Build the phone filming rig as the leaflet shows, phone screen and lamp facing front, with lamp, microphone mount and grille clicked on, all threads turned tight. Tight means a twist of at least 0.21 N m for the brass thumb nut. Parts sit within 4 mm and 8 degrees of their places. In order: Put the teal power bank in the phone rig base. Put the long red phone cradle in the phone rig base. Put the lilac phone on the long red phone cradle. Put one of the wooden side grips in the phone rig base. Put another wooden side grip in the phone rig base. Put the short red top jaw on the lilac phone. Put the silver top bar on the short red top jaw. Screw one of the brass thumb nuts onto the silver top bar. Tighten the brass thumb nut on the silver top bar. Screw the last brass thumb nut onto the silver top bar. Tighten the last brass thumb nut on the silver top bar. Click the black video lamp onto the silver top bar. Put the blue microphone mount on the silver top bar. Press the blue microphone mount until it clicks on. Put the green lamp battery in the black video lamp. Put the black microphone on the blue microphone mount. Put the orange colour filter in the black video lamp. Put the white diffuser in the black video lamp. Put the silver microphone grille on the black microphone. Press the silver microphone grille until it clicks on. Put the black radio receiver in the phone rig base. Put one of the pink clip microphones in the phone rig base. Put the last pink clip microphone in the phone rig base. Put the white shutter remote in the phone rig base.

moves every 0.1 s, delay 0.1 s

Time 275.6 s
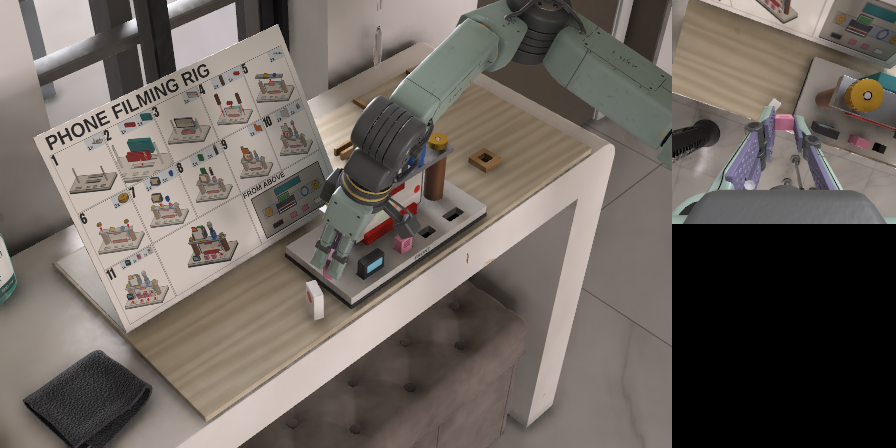C542 R501729488474595515550500587023e570676552

R545498536500511498500
R543499539500511498500
R542499539500511499500
R541499541500511499500
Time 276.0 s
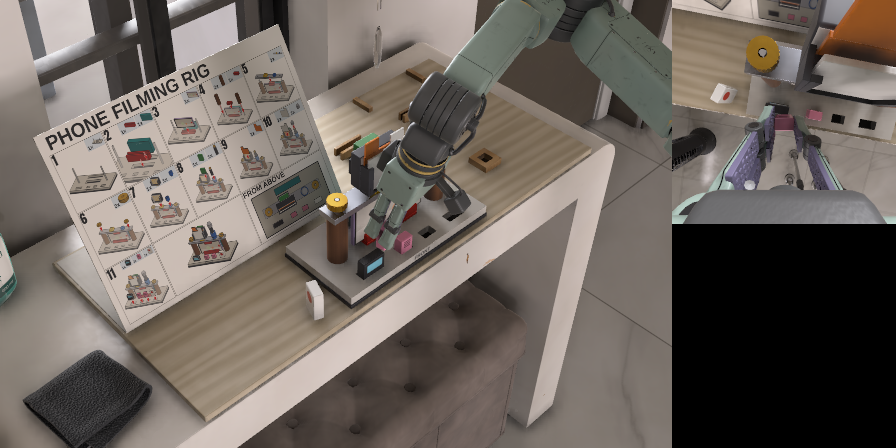C542 R519729502477596518562500578023e585675565

R536501540500510499500
R524511532500508499500
R511522521500505499500
R503527510
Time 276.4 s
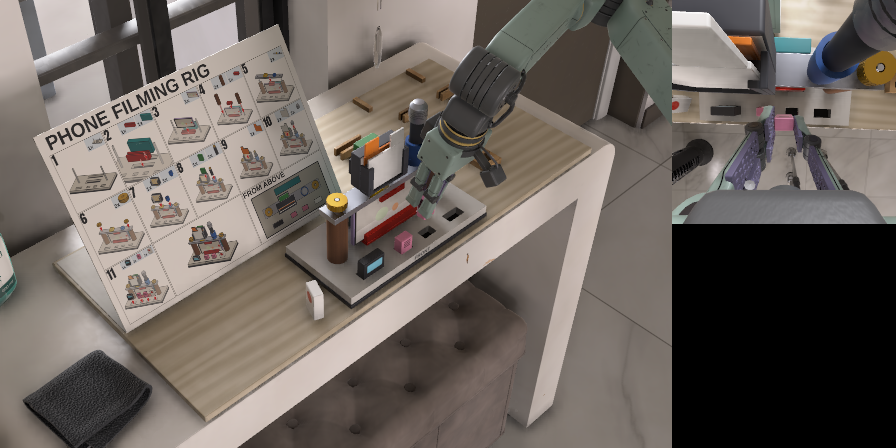C542 R534730518479596521572500569023e603676575

R501524504500501500500
R501514501
R500505500
hold
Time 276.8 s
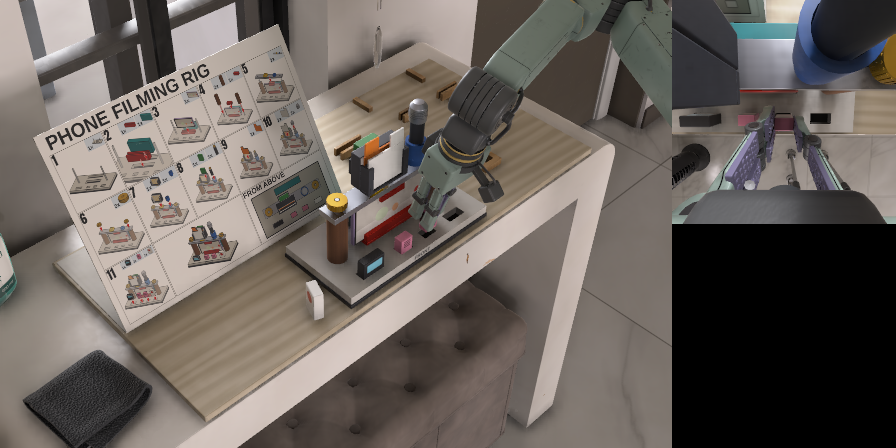C542 R535739521481596522574499567023e604680577

hold
R499501500
R499504500
R499508500
R500509500
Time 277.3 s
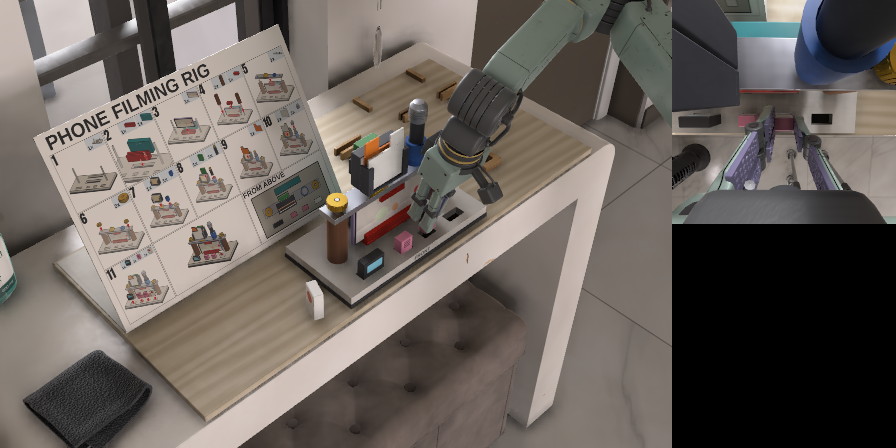C542 R534740520481596522574500568023e604680577

R500506500
hold
R500503500
hold
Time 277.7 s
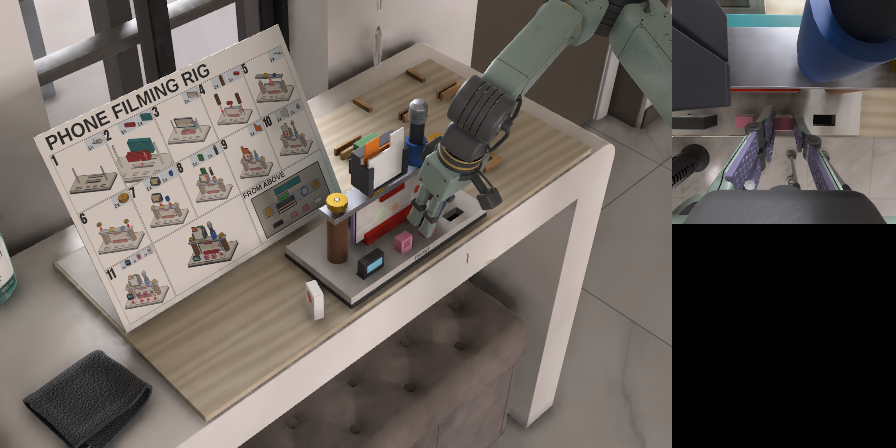C542 R534742520481596522574500568023e604682577

R500501500
R500504500
R500508500
R500507500
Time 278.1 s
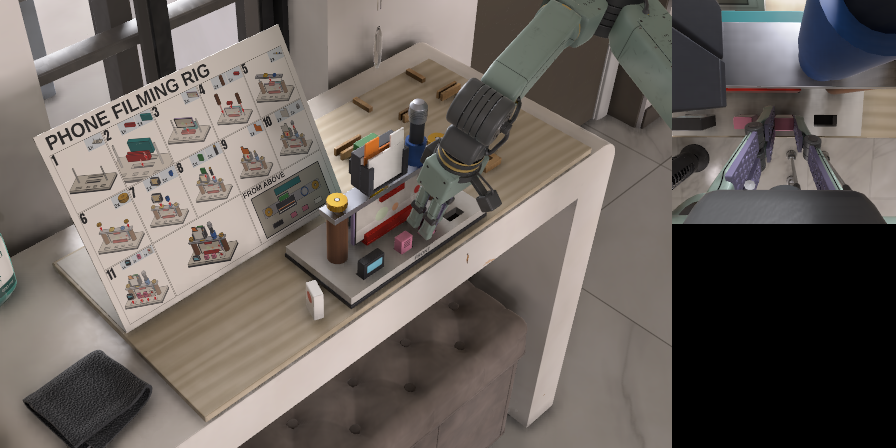C542 R534744520481596522574500568023e604682577

R500503500500500500511
hold
hold
hold
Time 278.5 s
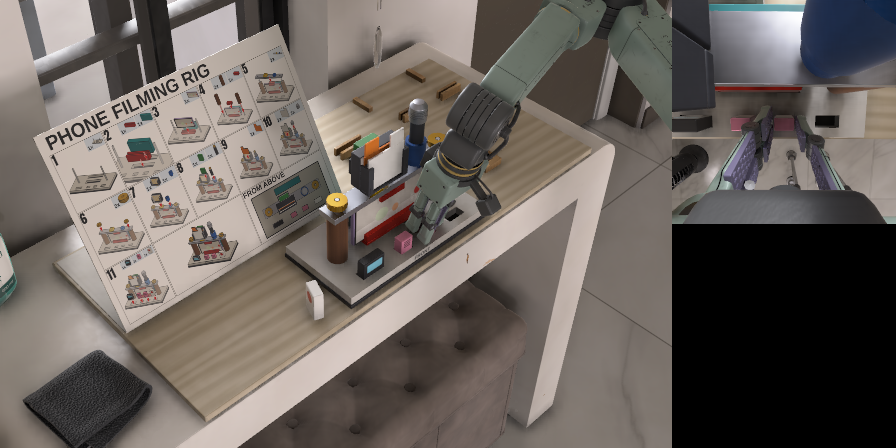C542 R534745520481596522574500568033e603683577

hold
hold
R499485498500502500500e497497498
R497471494500506500510e493489495
R493468487500513500500e481479486
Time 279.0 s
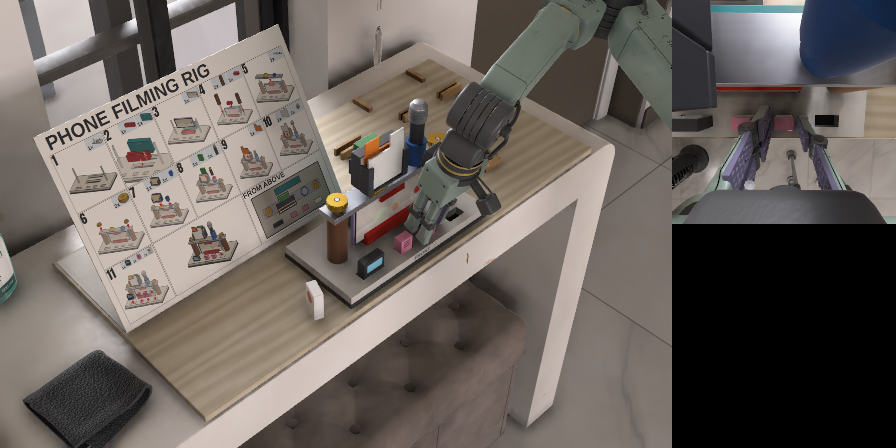C542 R534743520481596522574500567035e603682577

R490475480500520500500e470477479
R486480473501527500500e460478472
R485485469501531500500
R482489468500533500500
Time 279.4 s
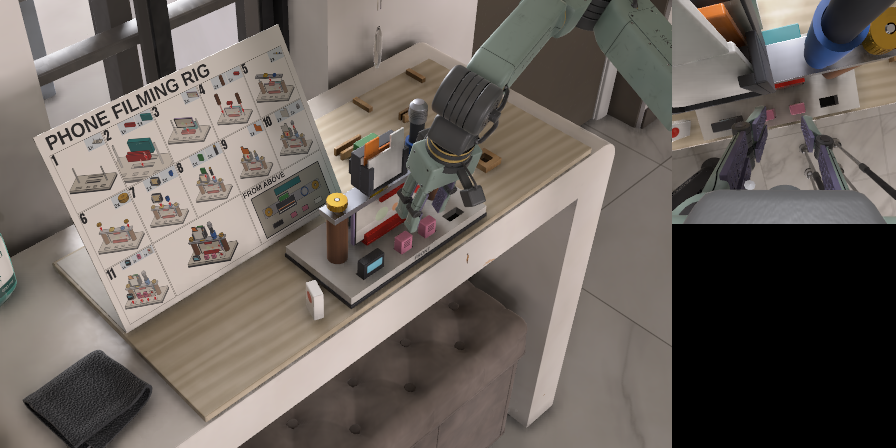C542 R530732513487596526589500545045e592674569

R480490469500535500500
R477491472500535500500
R475490475500535501500
R471490478500535501500
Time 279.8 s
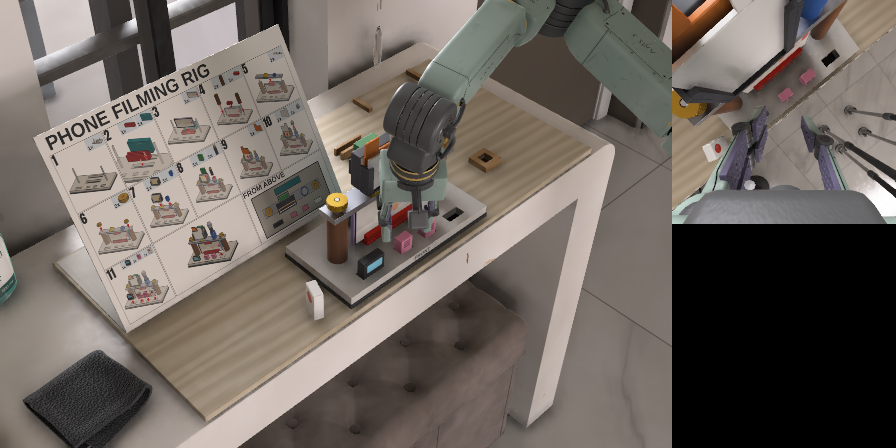C542 R522727500501596529600499498045e576668554

R468491481500535501500
R466491484500534501500
R465491485500534501500
R466493487500533501500
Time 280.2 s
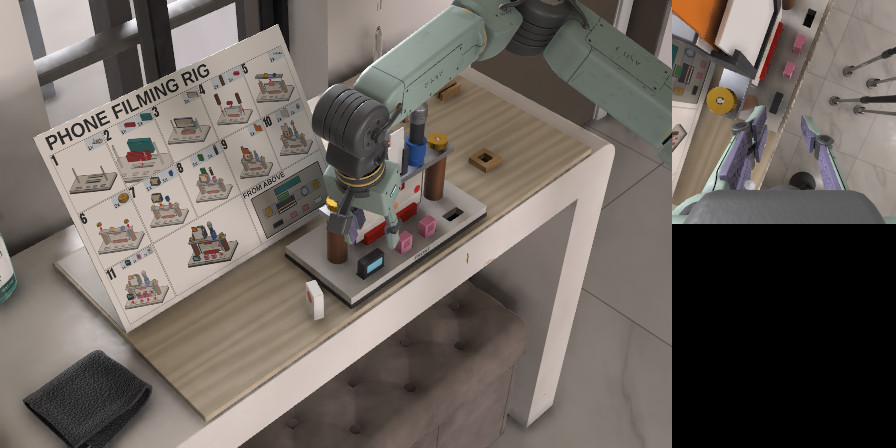C542 R509723492515596525587500450045e564667540

R467495488500532501500
R470501489500528501500
R474507491500524500500
R481516493500518500500
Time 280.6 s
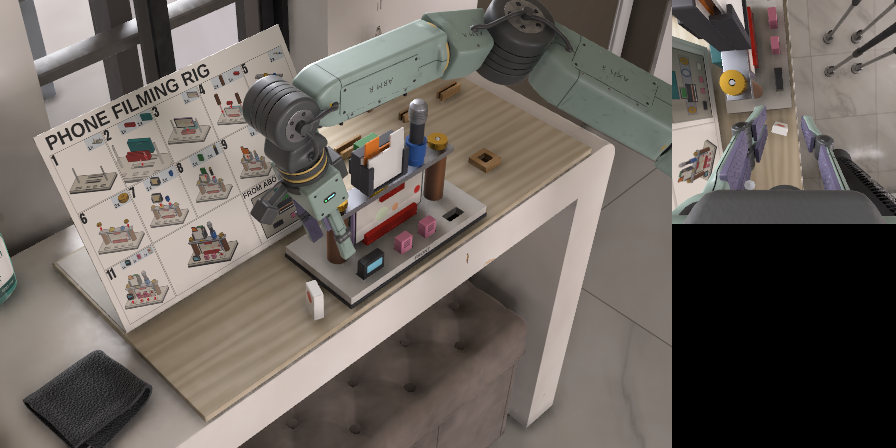C542 R496721486524596516556500417045e556670526

R486522495500513501500
R492527498500507501500
R497525499
R499517500500501501500
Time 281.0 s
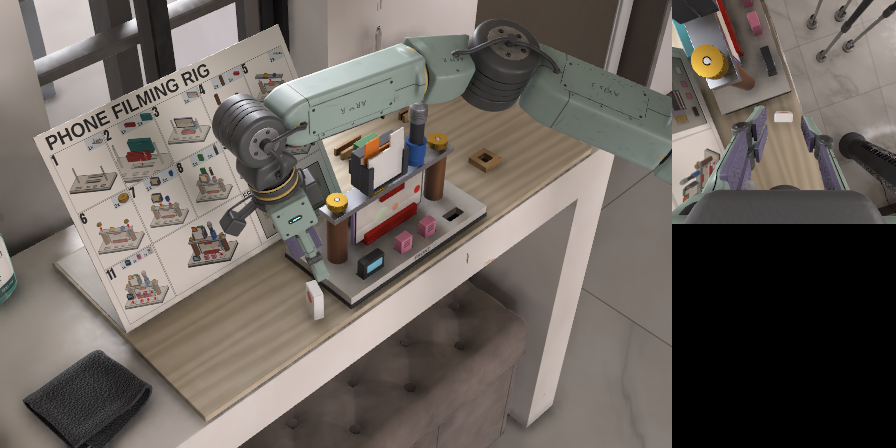C542 R490729484528595511538499408045e552676521

hold
hold
hold
R500508500
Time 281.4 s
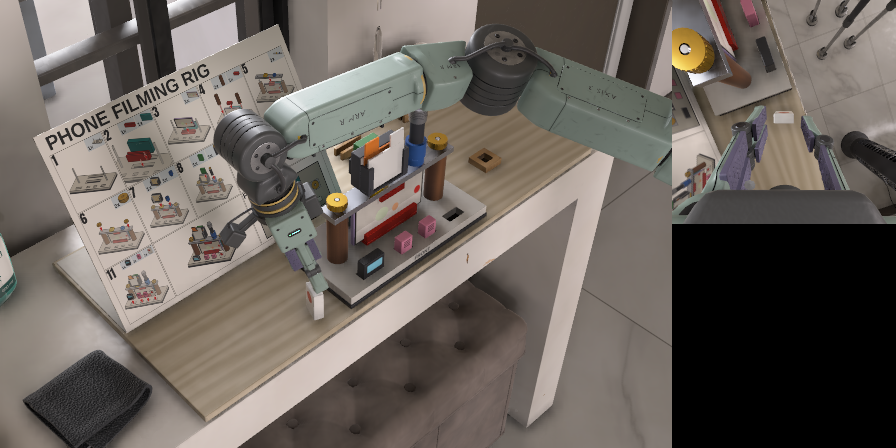C542 R490734484527596511538500407045e552678522

R500516500
R500521500
R500519500
R500519500500499500500
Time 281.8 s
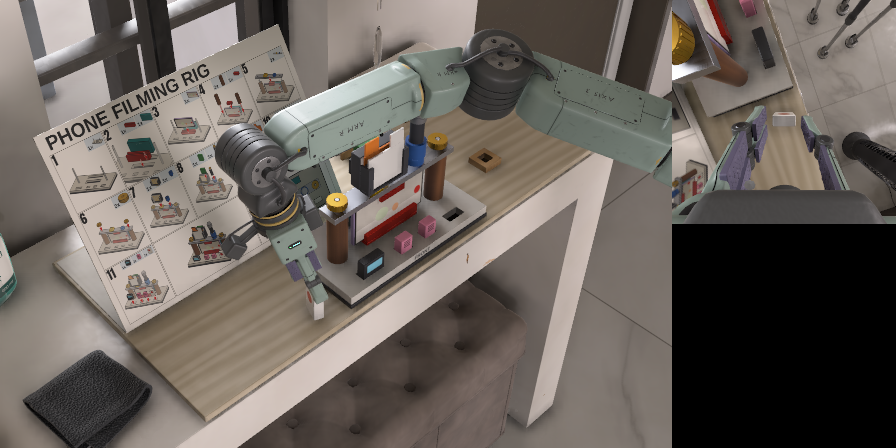C542 R490740484527596511538500407045e551681523

R500518500
R500512500
hold
hold
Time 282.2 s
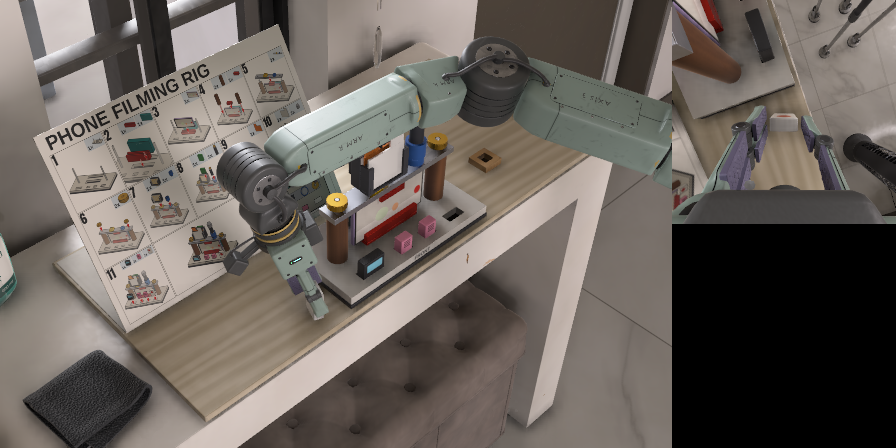C542 R490746484527596511538500408045e551684523

R500500500500500500483
hold
hold
hold
hold
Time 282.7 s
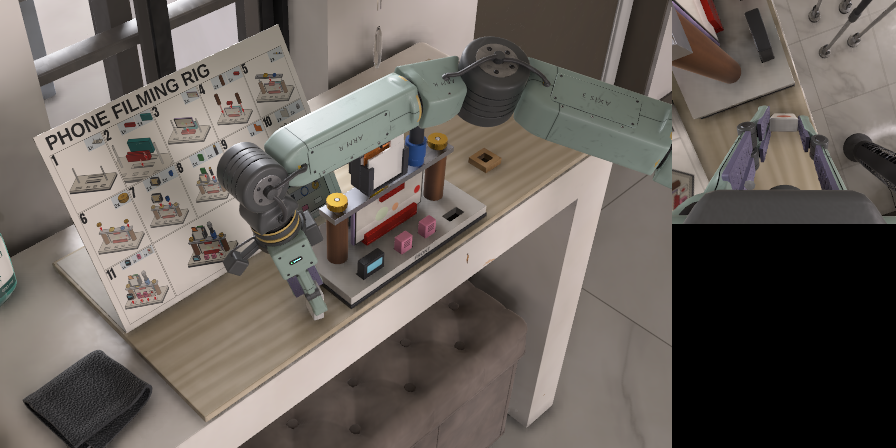C542 R490746484527596511538500408032e551684523

hold
R500500501500500500494
hold
hold
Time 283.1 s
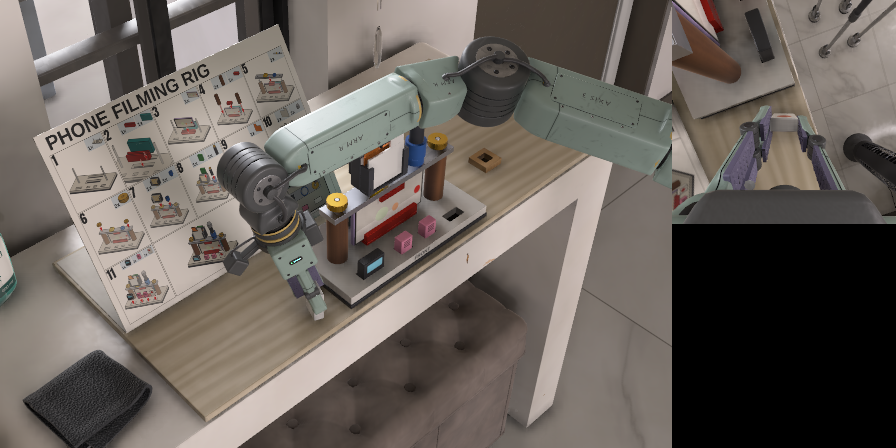C542 R490746484527596511538500408031e551684524

hold
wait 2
R503485499500498500500
R509472499500494500500
R524471497500484500500
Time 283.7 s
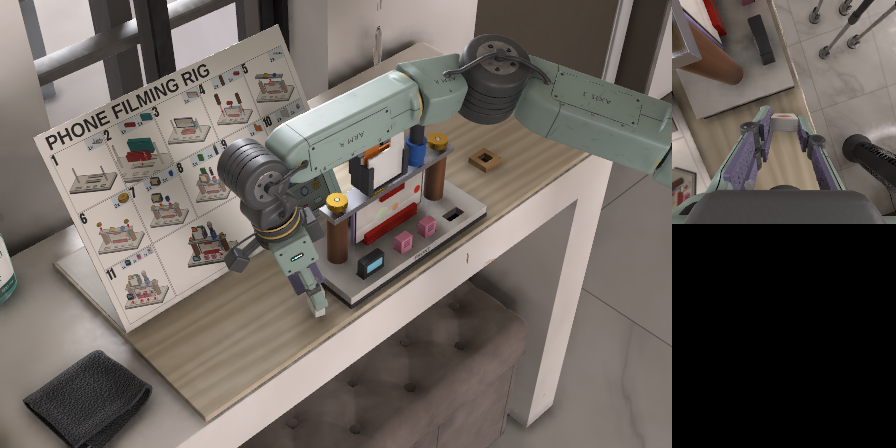C542 R490742484527596512540500408031e551683524

R539481498500475500500
R546489504500468500500
R548491513500465499500
R546493523500463498500
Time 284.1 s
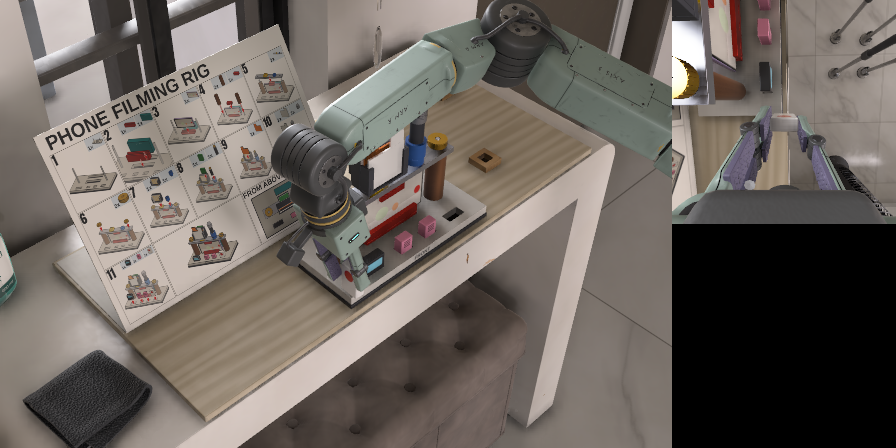C542 R506735485519596521571501430031e558674533

R544493530500464498500
R542493536500464499500
R542492538500463499500
R541492539500463499500
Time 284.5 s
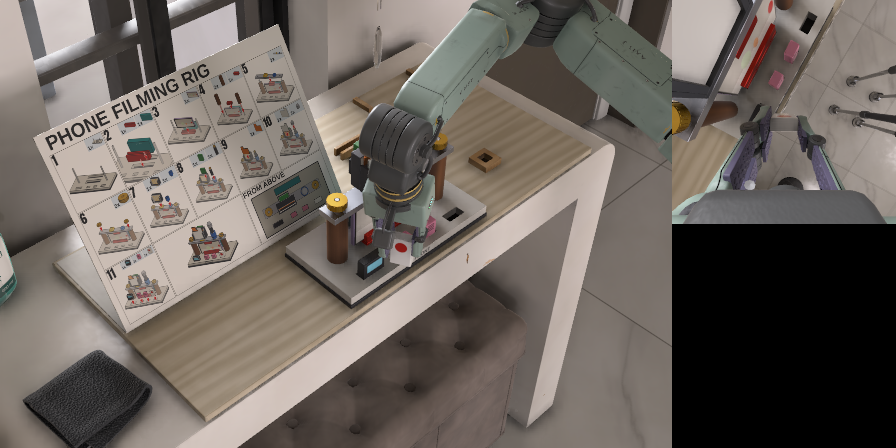C542 R522732495508596528595501468031e571669550

R541492539500463499500
R539493539501463499500
R536494539501464499500
R526495542500464499500
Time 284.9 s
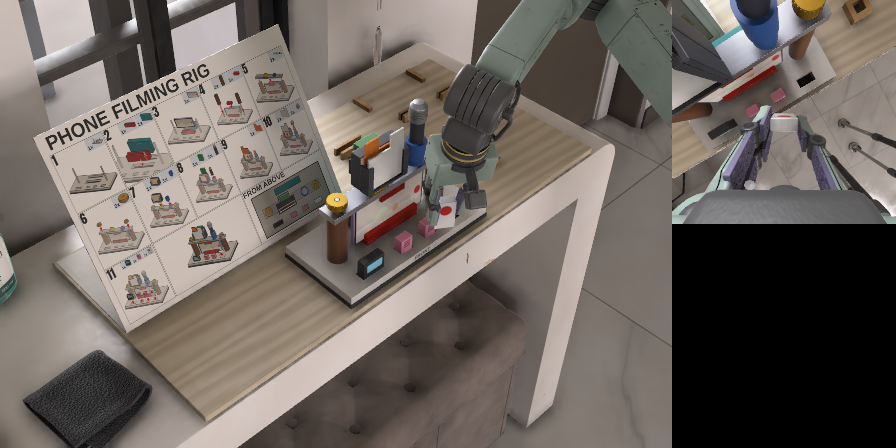C542 R540728513491596528596501526031e594669568

R516499543500466499500
R505510535501474499500e541531520
R499521524501482499500
R496526512
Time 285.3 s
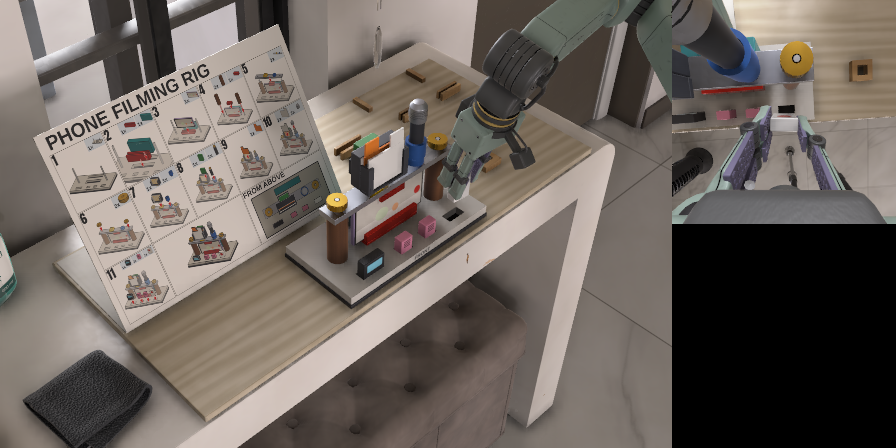C542 R546730529481596522577500564031e618680580

R498524504500497500500
R500515500
hold
hold
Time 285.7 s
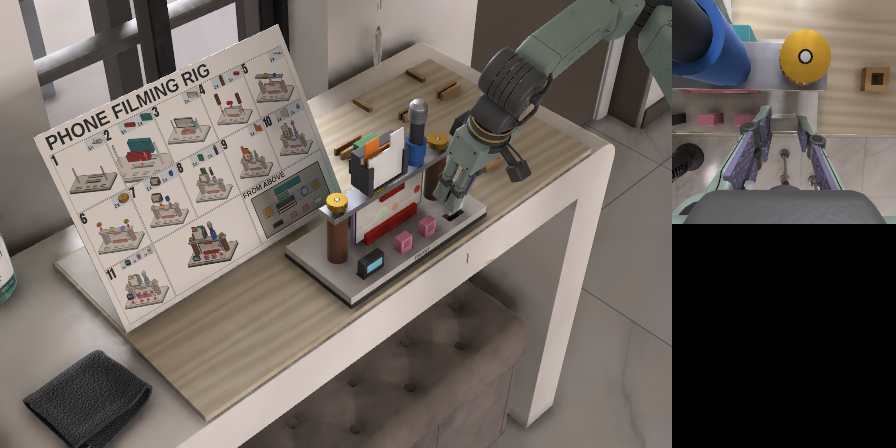C542 R545738531480596522573500568031e620686582

hold
R501501500
R501504500
R501508500
R500509500
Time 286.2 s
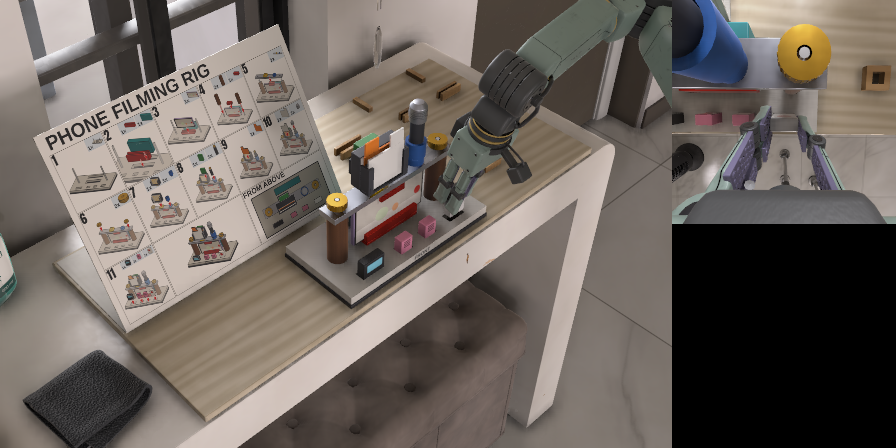C542 R546739531480596522574500568031e620686582

R500507499
hold
hold
R500499500
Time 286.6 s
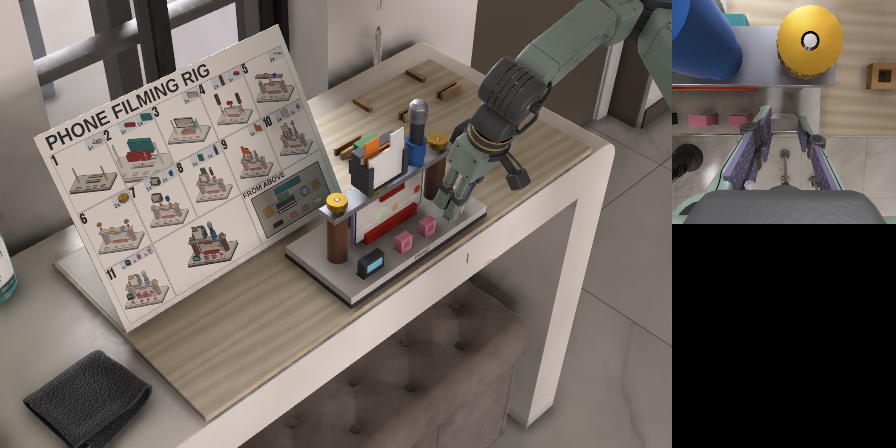C542 R546742530481596522574500568031e620688582

hold
hold
R500504500
R500508500
R500507500
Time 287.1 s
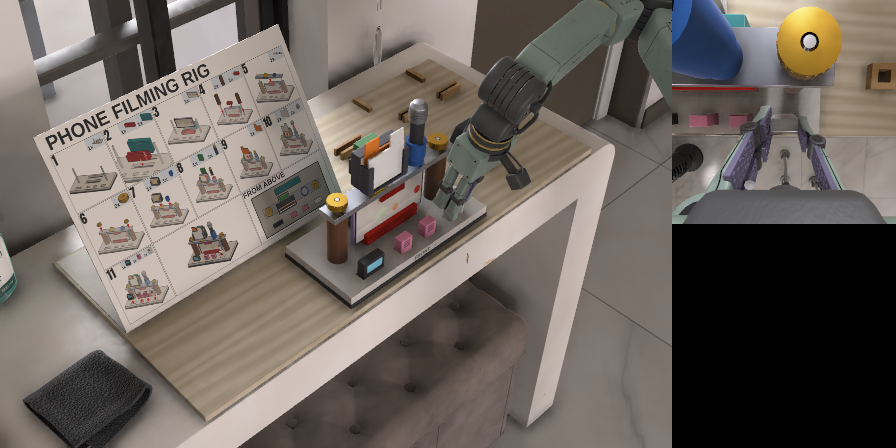C542 R546742530480596521574500568031e620688582

R500503500500501500511
hold
R500500500500500500500
hold
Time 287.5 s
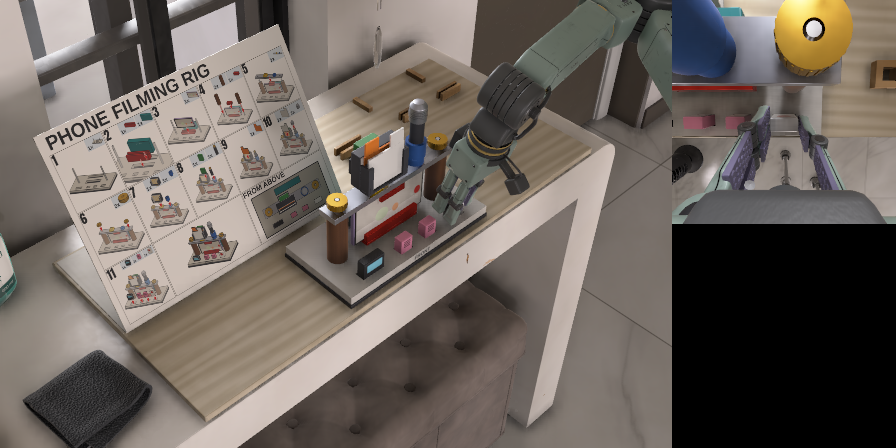C542 R546744530481596522574500567039e620688583

hold
hold
R501490500
R502481498
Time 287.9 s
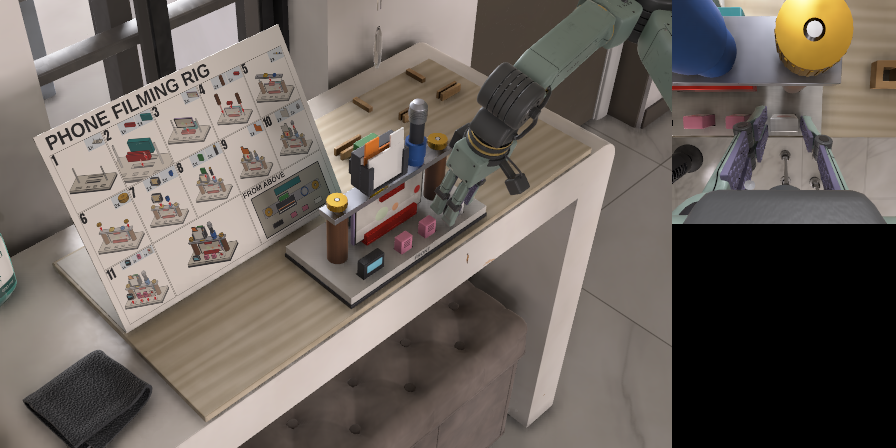C542 R546744530481596522574500567043e620688583

R508475491
R516475482500500500540
R523474475500500500540
R525475473500500500540
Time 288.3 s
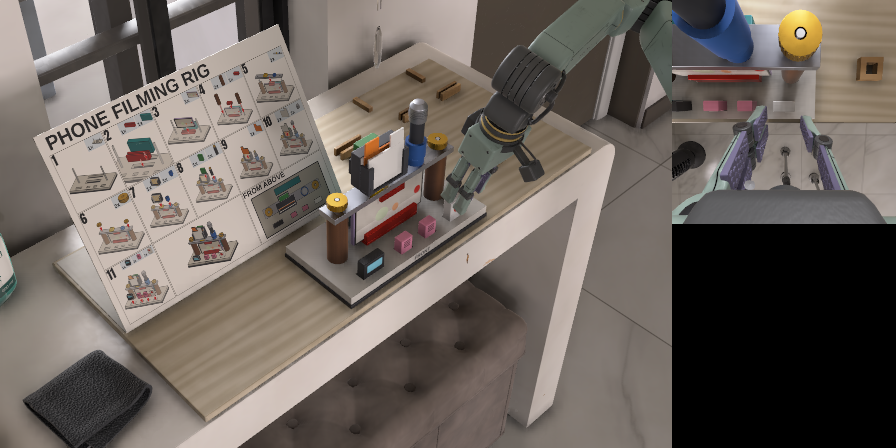C542 R550733526480596522574500567044e620683582

R517484482500500500540e495490496
R507494492500500499540e496497499
R501500499500500499540e497502500
R500500500500500500540e499501500
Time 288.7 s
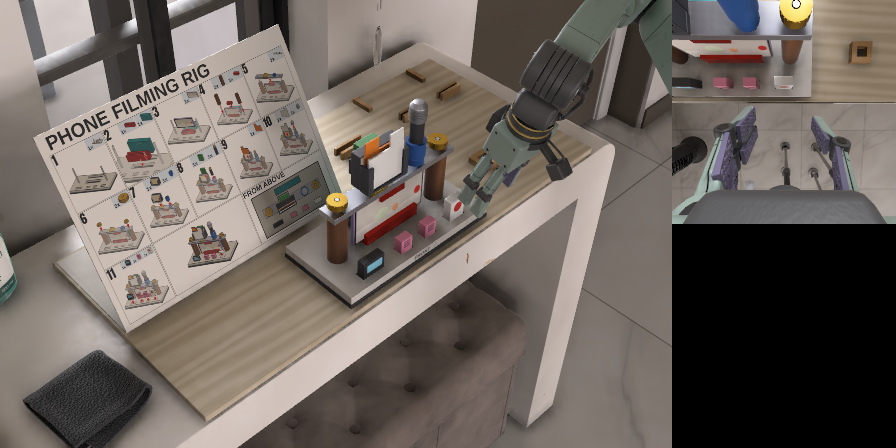C542 R556728519480596522574500567075e619679580

R500500500500500500540
R500500500500500500532
hold
hold
